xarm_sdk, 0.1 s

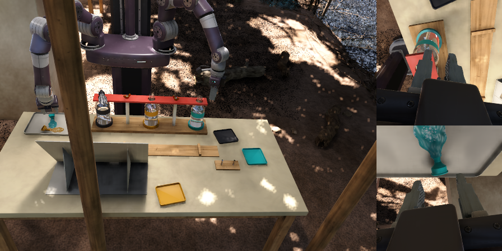R 254 -397 71, -47 -14 -87, 28 -96 0, 51. L 324 434 249, 1 0 -100, 94 -35 1, 24. Base. Camera 1590 124 1071, -77 12 -62, 8 99 10
right.set_servo_cartesian([253.8, -397.2, 71.0, -179.9, 29.4, 16.6])
right.set_gripper_position(461)
left.set_servo_cartesian([324.1, 433.7, 248.8, 179.7, -0.1, 69.8])
left.set_gripper_position(213)
base.move(0.0, 0.0, 0.0)

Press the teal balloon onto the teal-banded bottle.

right.set_servo_cartesian([242.4, -400.6, 53.4, -180.0, 37.0, 17.0])
right.set_gripper_position(416)
left.set_servo_cartesian([324.4, 433.6, 248.8, 179.6, -0.1, 69.8])
base.move(0.1, -0.1, 0.0)
